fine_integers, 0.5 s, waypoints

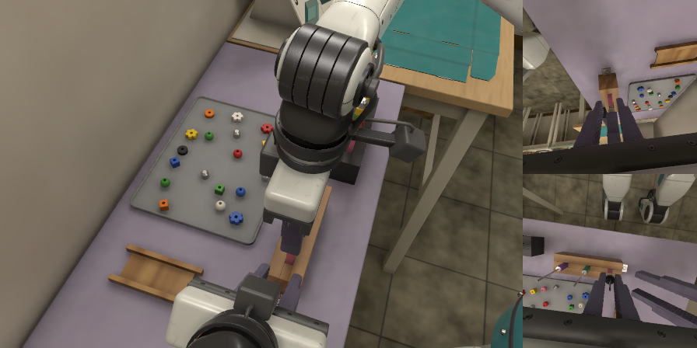R 379 -134 116, 0 0 -100, 7 100 0, 17. L 384 -72 111, -5 -70 -71, 100 -7 -1, 28. Base. Camera 355 151 605, 14 -59 -79, -96 -27 3
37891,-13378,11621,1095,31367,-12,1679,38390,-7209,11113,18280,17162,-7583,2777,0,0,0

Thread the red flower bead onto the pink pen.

38084,-13324,11621,1232,31364,-17,2779,38364,-7129,11079,18362,17028,-7539,2777,8,7,3
